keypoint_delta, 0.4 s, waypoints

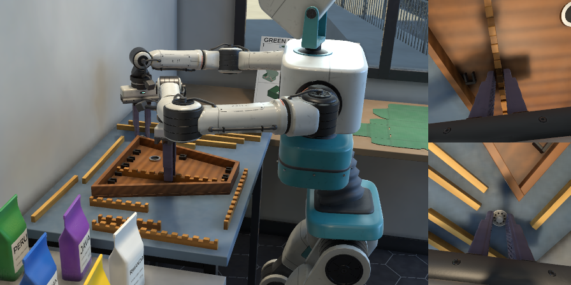R -221 746 1835, 0 100 -1, -95 0 -31, 23. L -108 739 1517, 0 100 0, 21 0 98, 16. Base. Camera 1617, 1 39 92, 100 -2 0

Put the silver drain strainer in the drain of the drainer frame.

R500496500479500493521500507 L500496500503500507500500491 B500500500
